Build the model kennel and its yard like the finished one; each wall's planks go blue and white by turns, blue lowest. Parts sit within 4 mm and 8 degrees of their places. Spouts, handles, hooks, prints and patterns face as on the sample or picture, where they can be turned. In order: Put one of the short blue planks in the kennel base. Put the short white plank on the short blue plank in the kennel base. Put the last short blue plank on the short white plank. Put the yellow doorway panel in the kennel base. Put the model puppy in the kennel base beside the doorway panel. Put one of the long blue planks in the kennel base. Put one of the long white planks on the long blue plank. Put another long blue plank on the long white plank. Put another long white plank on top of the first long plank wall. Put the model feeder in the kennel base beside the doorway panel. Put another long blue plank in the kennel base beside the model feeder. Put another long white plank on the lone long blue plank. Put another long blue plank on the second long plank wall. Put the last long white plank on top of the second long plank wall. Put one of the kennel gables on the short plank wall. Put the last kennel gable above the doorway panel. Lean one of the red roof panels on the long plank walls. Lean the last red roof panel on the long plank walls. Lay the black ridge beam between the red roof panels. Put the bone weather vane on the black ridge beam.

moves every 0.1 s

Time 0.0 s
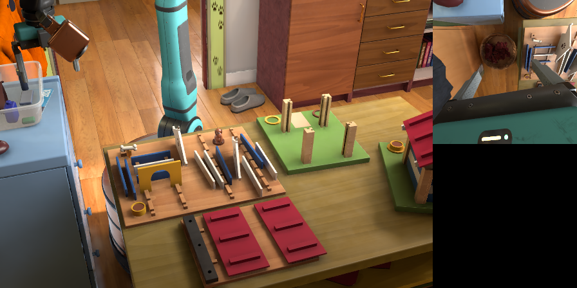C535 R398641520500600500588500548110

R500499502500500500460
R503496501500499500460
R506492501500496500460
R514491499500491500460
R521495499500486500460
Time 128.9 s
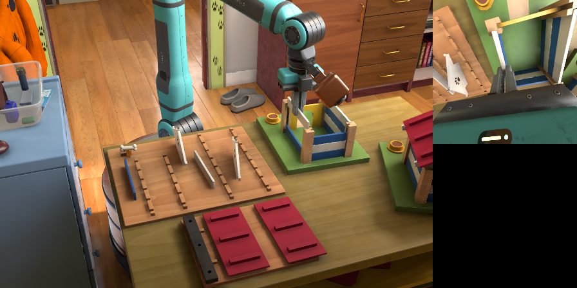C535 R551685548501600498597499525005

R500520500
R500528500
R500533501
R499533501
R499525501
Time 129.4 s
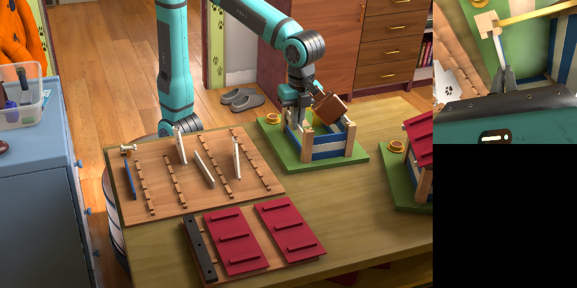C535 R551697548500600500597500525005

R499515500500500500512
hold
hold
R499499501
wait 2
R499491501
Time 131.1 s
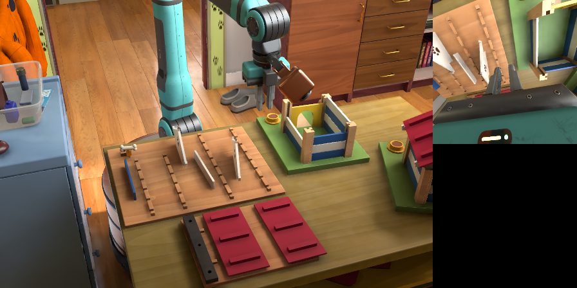C535 R527675539501600500596499526017

R438498480499499501500
R438503480
R438506480500498501500
R438510480
R439512480
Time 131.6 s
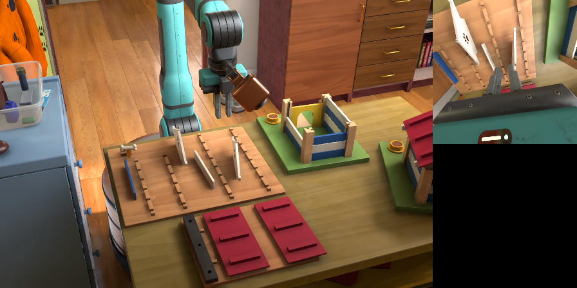C535 R497676529501600501596499528017

R439514480499499501500
R440515480
R440518480
R441520480500499501500
R442523481
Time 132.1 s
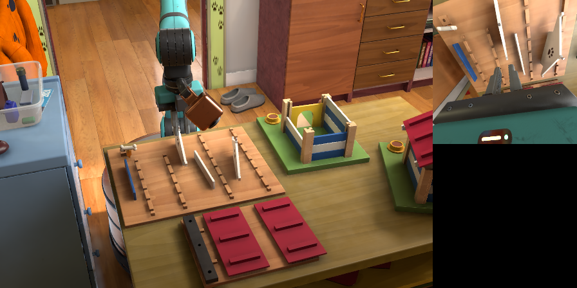C535 R471683519501600500596499529017

R442524481500498501500
R443527482
R446529482
R453530485
R461530487
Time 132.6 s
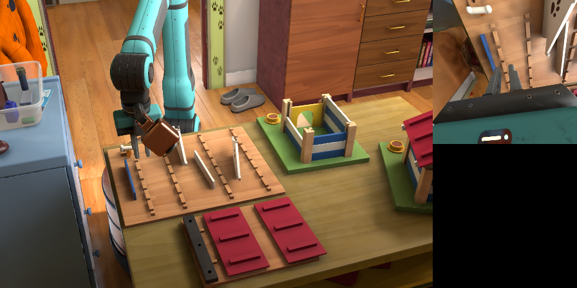C535 R447695510501600500595499531017

R474526492
R485520496
R495511499
hold
hold
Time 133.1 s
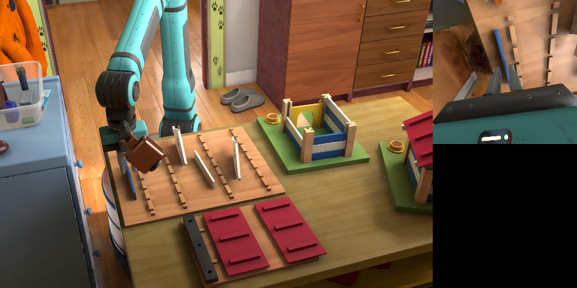C535 R440703508500600500595500531017

R500499501
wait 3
R501498502
R502498502
hold
R501499501500499500500
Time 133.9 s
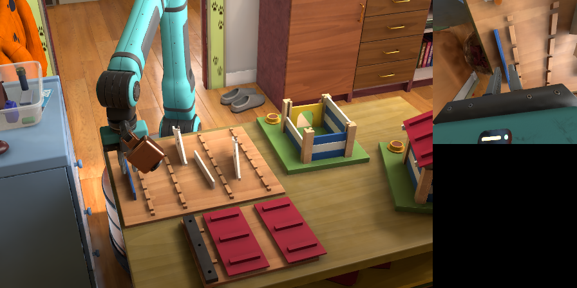C535 R440703508500600500595500531017

hold
hold
hold
R500503502
R500508502
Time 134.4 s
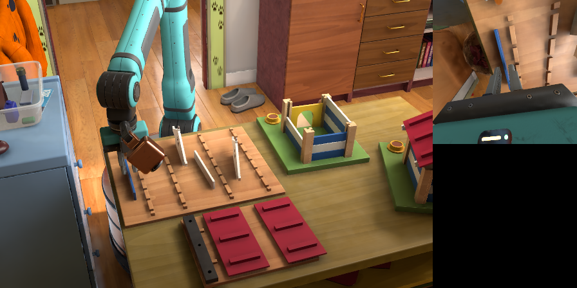C535 R440704508500600500595500531017

R500514502
R501517501
R501515501
R501510501
hold
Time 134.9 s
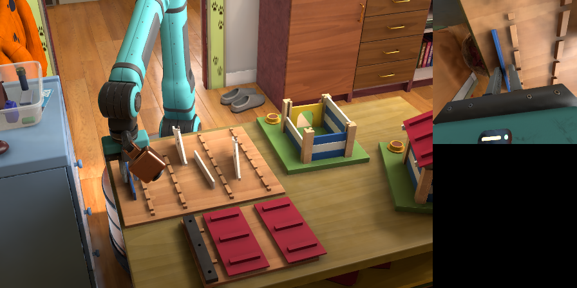C535 R440710508500600501595500531017

hold
R500499502
R500499502500500500483
hold
hold
hold
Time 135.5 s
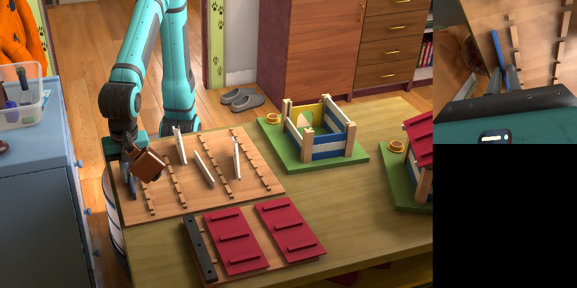C535 R440710508500600501595500531005

hold
hold
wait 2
R501490501
R502480502
R510465504499501500500
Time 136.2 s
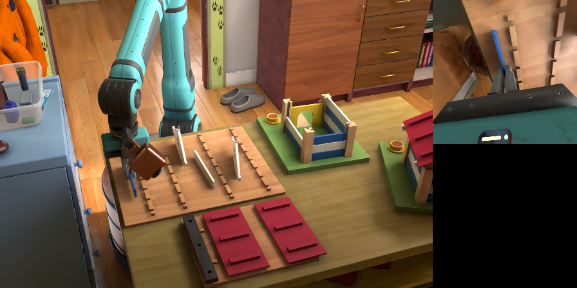C535 R440707508500600501595500531005

R521456508
R535453512
R545456516
R552462519499501500500
R556467520
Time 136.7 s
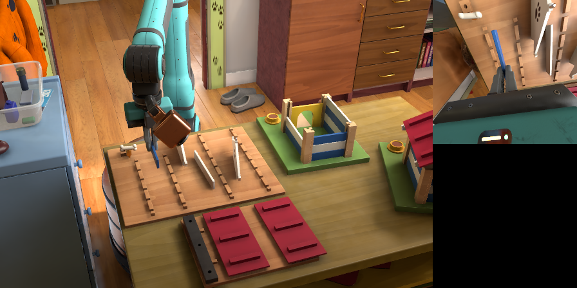C535 R457688514499600499595501530005

R558471521499501499500
R559474521
R560477521499501499500
R561479521
R562482522499501499500
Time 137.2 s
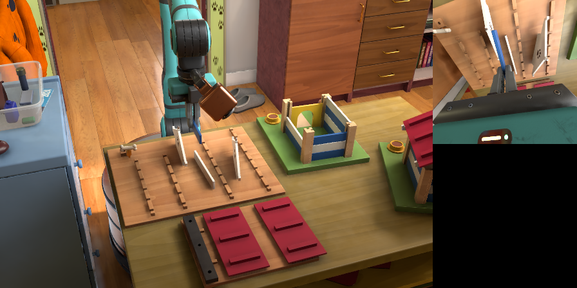C535 R484677524499600498596501529005

R563484522
R563486522499501498500
R563487522
R563490522499502499500
R564492522
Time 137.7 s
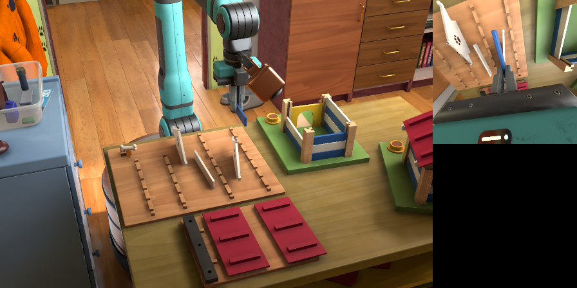C535 R512672534500600496596501527005

R564495522
R564496522499501498500
R564500522
R563504522499501498500
R558511520500501499500
